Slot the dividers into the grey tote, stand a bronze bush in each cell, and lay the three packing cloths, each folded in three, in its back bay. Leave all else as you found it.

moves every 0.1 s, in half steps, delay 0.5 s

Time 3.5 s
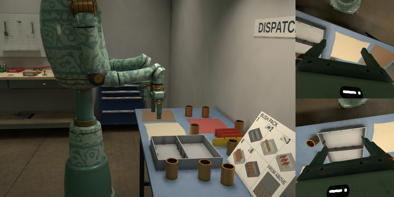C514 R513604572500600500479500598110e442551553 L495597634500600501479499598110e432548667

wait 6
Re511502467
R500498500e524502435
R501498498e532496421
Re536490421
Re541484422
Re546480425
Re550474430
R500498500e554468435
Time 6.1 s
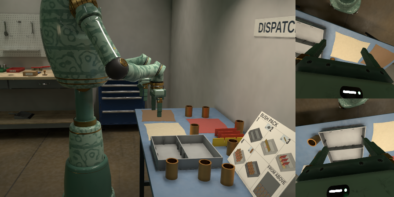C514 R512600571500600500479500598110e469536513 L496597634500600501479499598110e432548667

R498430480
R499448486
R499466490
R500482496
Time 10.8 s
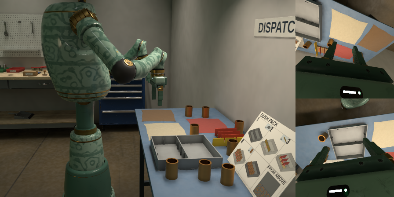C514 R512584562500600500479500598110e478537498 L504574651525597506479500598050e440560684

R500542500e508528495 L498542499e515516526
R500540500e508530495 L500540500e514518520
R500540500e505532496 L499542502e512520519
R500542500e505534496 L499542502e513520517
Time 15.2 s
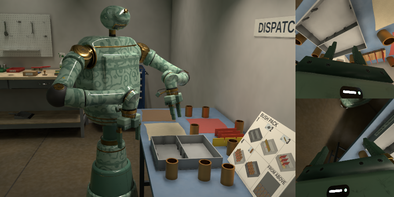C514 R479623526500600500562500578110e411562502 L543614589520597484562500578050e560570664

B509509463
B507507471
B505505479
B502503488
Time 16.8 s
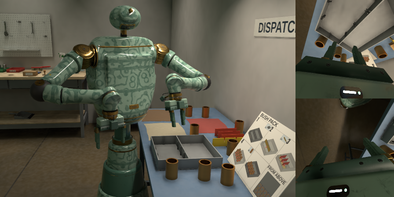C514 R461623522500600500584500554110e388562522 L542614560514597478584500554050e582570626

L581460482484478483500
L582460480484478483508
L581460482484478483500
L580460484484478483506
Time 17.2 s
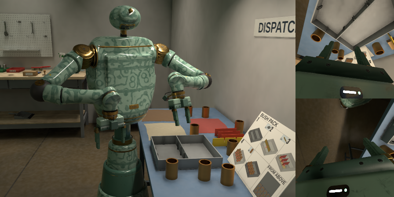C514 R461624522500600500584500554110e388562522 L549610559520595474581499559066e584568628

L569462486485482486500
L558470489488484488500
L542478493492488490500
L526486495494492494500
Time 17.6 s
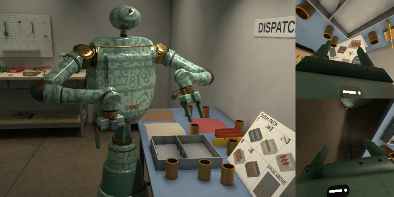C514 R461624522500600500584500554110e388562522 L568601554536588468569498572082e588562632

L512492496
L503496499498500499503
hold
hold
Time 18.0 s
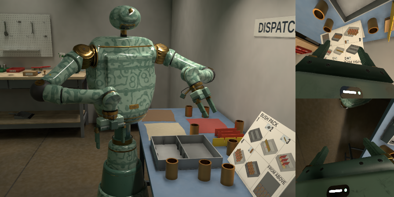C514 R461623522500600500584500554110e388562522 L580595552547581465560499580088e589560633

hold
hold
L502502504502504501500
L505502510503508502495
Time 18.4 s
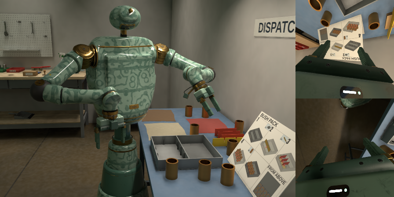C514 R461624522500600500584500554110e388562522 L584593551550579465557500582090e590560633

L509504520505516503500
L513508529510522504497
L518512537513528506500
L519514542514532508496
L521512543514534508500
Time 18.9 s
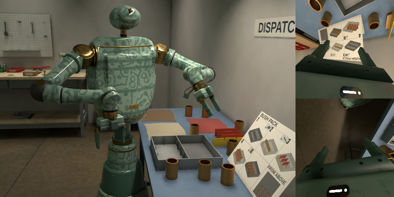C514 R461624522500600500584500554110e388562522 L585593552549580464560499580086e590560635

L520514545515536507496
L520512545515536507500
L521514546515534507497
L521514546515534507500
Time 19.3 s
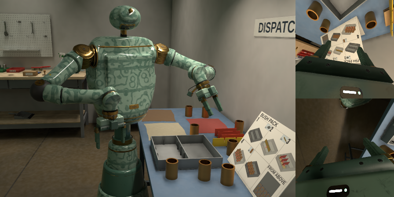C514 R461624522500600500584500554110e388562522 L587595557540584463572496569079e592558642

L521512546515534507496
L520512545514534508500
L521512546514534508496
L520512548515536507500
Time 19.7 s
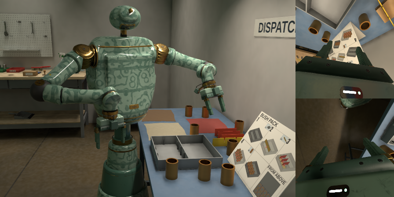C514 R461624522500600500584500554110e388562522 L592598567526589463588494548072e594554655

L520512548515536507497
L521514543513534506500
L524514538512534503497
L523514531511536502500
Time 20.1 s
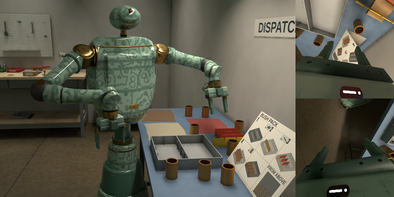C514 R461624522500600500584500554110e388562522 L596601576513594468597495524064e594550665

L525514525510538499500
L526516516507538497500
L526516511505538496496
L526516511505536496500
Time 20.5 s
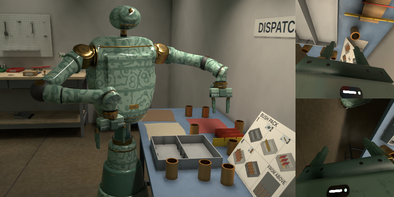C514 R461623522500600500584500554110e388562522 L601604586501597476600498498058e594547670

L527516509503536495500
L527516509503538495500
L526516511504538493496
L526516511506538494500
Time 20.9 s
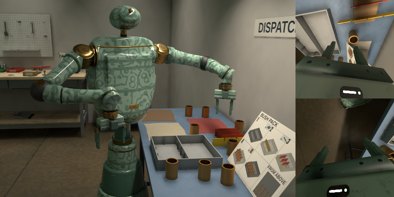C514 R461623522500600500584500554110e388562522 L606607590496598482596498471054e594548671

L527516509505538496500
L527516509503536495500
L527516509503536495496
L529514511503538495500
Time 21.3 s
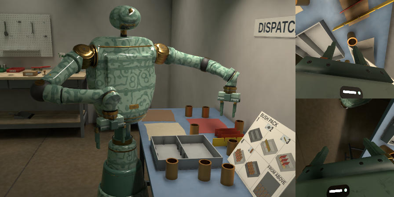C514 R461623522500600500584500554110e388562522 L612611592495599486584497445050e594549669

L529514511503538495500
L527516509504538493500
L527516509506536494496
L529516511505536496500
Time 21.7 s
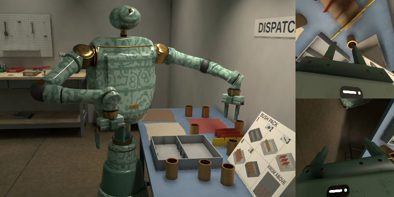C514 R461624522500600500584500554110e388562522 L618614594495599491566496425046e594552666

L527516509503536495500
L524514510503534495500
L521510508503528495500
L516508505502520497500
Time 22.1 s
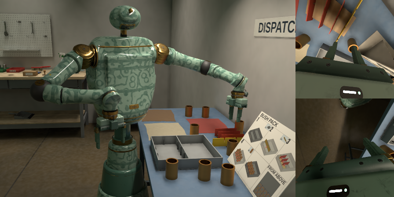C514 R461623522500600500584500554110e388562522 L624618596497600495542497409042e594554663

L510504504501512498500
L503502502501506498500
hold
hold
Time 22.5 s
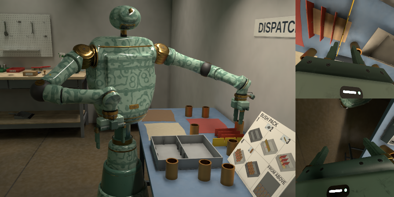C514 R461623522500600500584500554110e388562522 L629621598498600499517499401042e593556660

hold
L499508502500500500496
L500520504500498500492
L497538505
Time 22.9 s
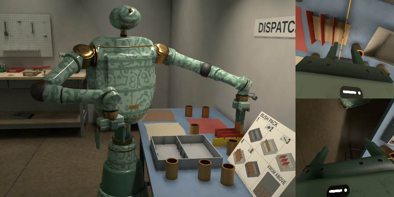C514 R461623522500600500584500554110e388562522 L631622599500600500509500400042e593557659

L497552505500498500495
L497562505500498500500
L497568505500498500497
L497566505500498500500
L498560503
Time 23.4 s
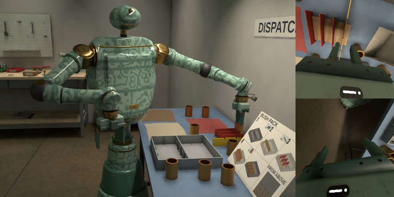C514 R461623522500600500584500554110e388562522 L631624599500600500510500400034e593557659

L498550503
L499538502
L500526500
L500516500
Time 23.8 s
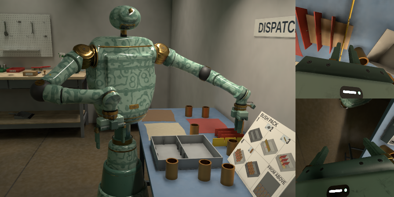C514 R461623522500600500584500554110e388562522 L631637600500600500511500401026e591563657

L500508500
hold
hold
hold
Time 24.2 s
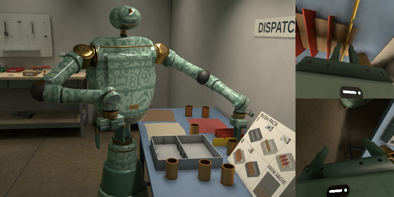C514 R461623522500600500584500554110e388562522 L630648600499600500511500401026e589568653

hold
L500498500500500500474
hold
hold
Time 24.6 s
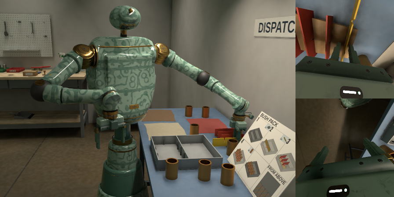C514 R461624522500600500584500554110e388562522 L631650600500600500511500401026e588569652

L499500502
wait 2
L499494502
L499486502
L500472500
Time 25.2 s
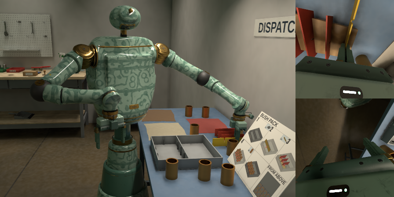C514 R461624522500600500584500554110e388562522 L631650600500600500511500401002e588569652

L500460500
L500446500
L498436499
L494430499500496500500
L489432495500494500500
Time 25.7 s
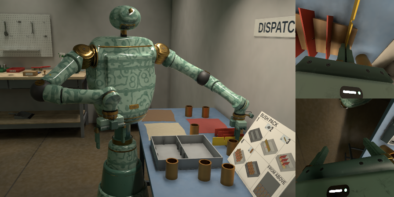C514 R461624522500600500584500554110e388562522 L631649601500600500511500401002e588568653

L476444493500488500500
L462458486499482502500
L447476479501474503500e505484508
L436488475502470501500
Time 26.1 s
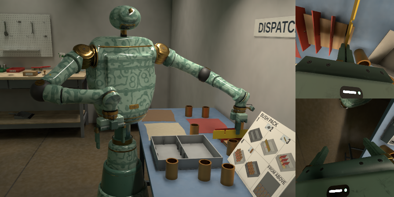C514 R461624522500600500584500554110e388562522 L630637600500600500512500401002e591564657

L430496473500466500500
L427498474499466502500
L430498473501466503500
L430498473502466501500
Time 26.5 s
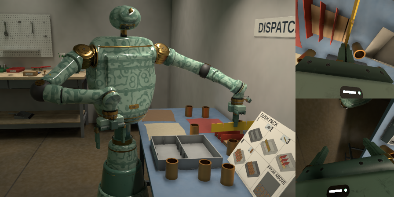C514 R461624522500600500584500554110e388562522 L624626598501600499522499403002e592558662

L428498472500466500500
L428498472500464500500
L428498472499464502500
L430498473499466502500
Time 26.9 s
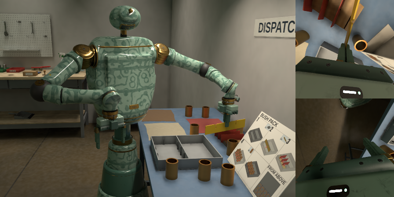C514 R461623522500600500584500554110e389562522 L608625592500600500548500412002e593558661

L430498473500466500500
L428498472502466501500
L427498474502466501500
L427498474500464500500
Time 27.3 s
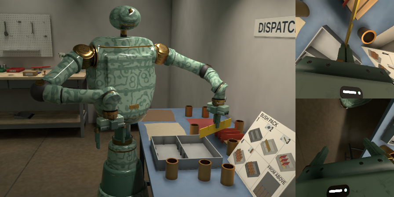C514 R461623522500600500584500554110e389562522 L595625587501600500567499426002e592559659

L424500475500464500500
L419500476500466500500
L415500478500466500500
L412502479500466500500
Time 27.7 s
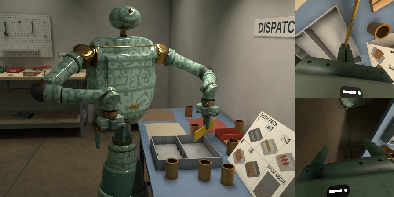C514 R461624522500600500584500554110e389562522 L580625581500600500583500445002e592562653

L410502478499466502500
L412502479499466502500
L414502480502466501500
L420506481502470501500
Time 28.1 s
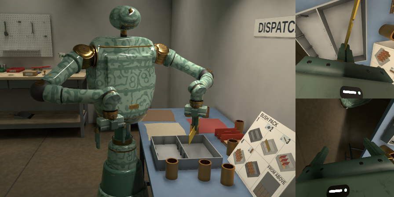C514 R461624522500600500584500554110e389562522 L563625576501600500595499467002e590565644

L435512484500476500500
L451520489499482502500
L473526495499488502500
L487528499
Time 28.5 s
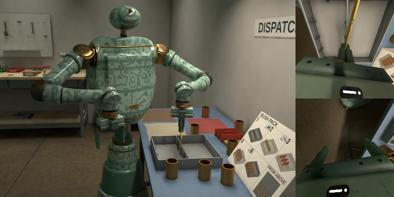C514 R461624522500600500584500554110e389562522 L544626571501600500600499492002e585568632

L496522500
L498514499
L500506500
hold
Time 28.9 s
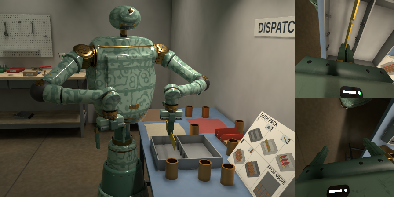C514 R461624522500600500584500554110e389562522 L532629568500600501600500509002e580571622

hold
L502498501500498500500
hold
L500500500
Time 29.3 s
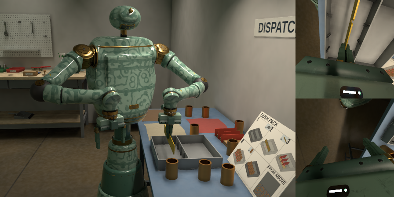C514 R461624522500600500584500554110e388562522 L531633568500600500600500510002e577574622

hold
L497502501
L497506501
L497508501
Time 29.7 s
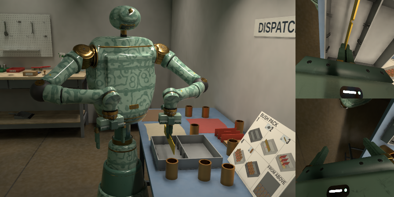C514 R461624522500600500584500554110e388562522 L531633568500600500599500511002e577574622

L497510501
L497510501e492512505
L500510500
L500510500
L500512500
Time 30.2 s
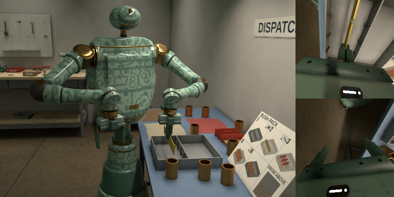C514 R461624522500600500584500554110e388562522 L531634568500600500599500511002e577575622

L500510500
L500510500
L499510502
L499510502
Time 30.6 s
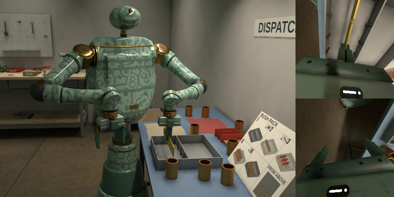C514 R461623522500600500584500554110e388562522 L530636568500600500599500511002e576577623

L500510500
L500510500
L499510502
L499510502
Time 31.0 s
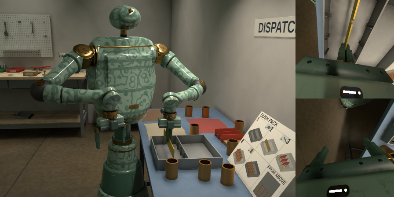C514 R461624522500600500584500554110e388562522 L530639568500600500599500510002e575578624

L500512500
L500512500
L499510502
L499510502
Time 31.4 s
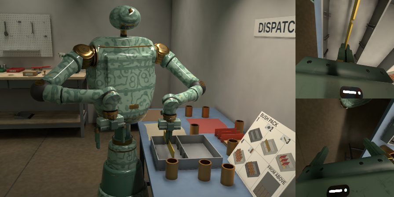C514 R461624522500600500584500554110e388562522 L530641568500600500599500510002e574579624

L500510500
L500510500
L499510502
L499510502
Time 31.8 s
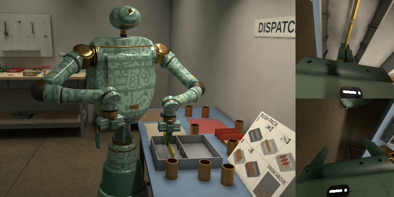C514 R461624522500600500584500554110e388562522 L530644568500600500599500511002e574580624

L500510500
L500510500
L499510502
L499510502
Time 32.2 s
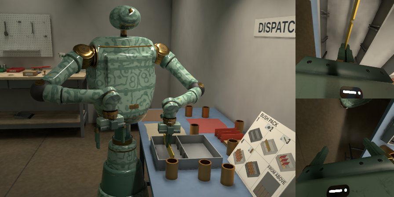C514 R461624522500600500584500554110e388562522 L530646568500600500599500511002e573581625

L499510502
L500510500
L500510500
L499508502
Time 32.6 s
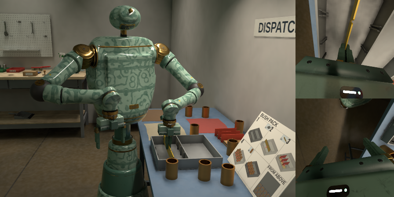C514 R461624522500600500584500554110e388562522 L530648568500600500599500510002e572582625

L499504502
hold
hold
L499502502
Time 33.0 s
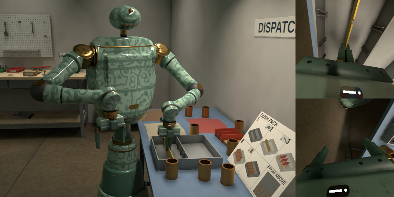C514 R461624522500600500584500554110e388562522 L530651568500600500599500511002e572583625

L499504502
L499506502
hold
L499508502
L499510502
L500500500500500500500
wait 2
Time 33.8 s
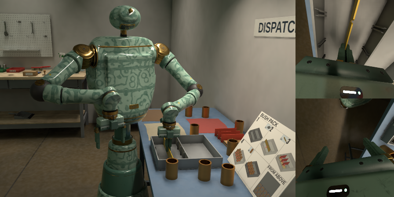C514 R461623522500600500584500554110e388562522 L530652568500600499599500510002e571584626

hold
hold
hold
L499500502502500501522
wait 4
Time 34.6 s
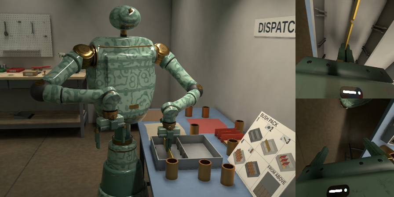C514 R461623522500600500584500554110e388562522 L530652568500600499599500510002e571584626

hold
L500492500
L500482500
L503468499
L506456501
L515444502501500498500
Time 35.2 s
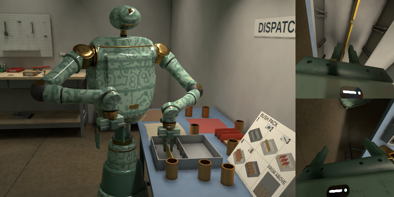C514 R461623522500600500584500554110e388562522 L530652568500600500599500510024e571584626

L524436503
L535440507500504500500
L548450513502510501500
L559464522502518501500
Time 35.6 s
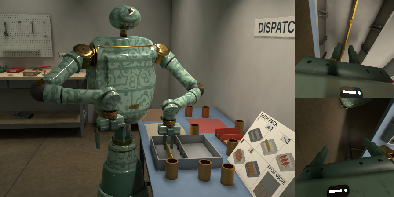C514 R461624522500600500584500554110e388562522 L531647568500600500599500510024e572582625

L563476527500524500500
L566490531500528500500
L569496533500532500500
L571500534500534500500
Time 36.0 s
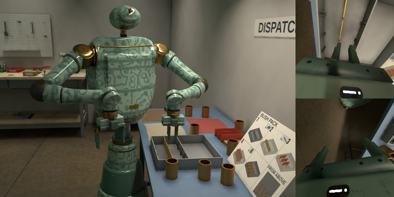C514 R461624522500600500584500554110e388562522 L537634569500600499600500508024e578575626

L570500536501534498500
L571498534501534498500
L571498534500534500500
L570500536500534500500
